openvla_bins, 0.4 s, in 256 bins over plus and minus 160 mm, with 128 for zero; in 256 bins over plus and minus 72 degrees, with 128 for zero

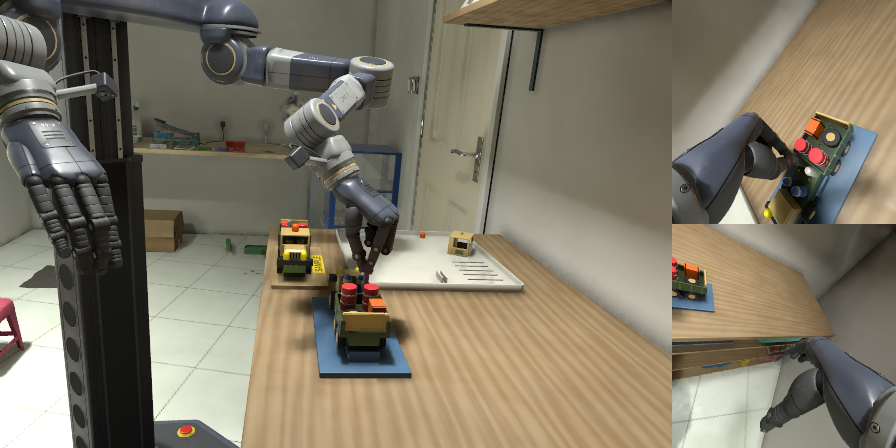R -282 24 546, -6 96 27, 80 21 -57, 96, tips 15 -12 123, 21 106 124, 4 106 125, -13 107 122, -28 104 102. L 50 65 776, -5 97 26, -92 -14 38, 0, tips 14 -41 124, 17 -50 125, 6 -44 65, -10 -41 58, -21 -41 53. Base. Camera 387, 6 -96 -27

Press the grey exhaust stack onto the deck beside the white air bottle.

129 129 128 128 128 128 255 128 128 128 128 128 128 128 128 128 128 128 128 128 128 128 130 113 124 128 128 128 0 128 128 128 128 128 128 128 128 127 128 127 127 128 128 127 128 128 128
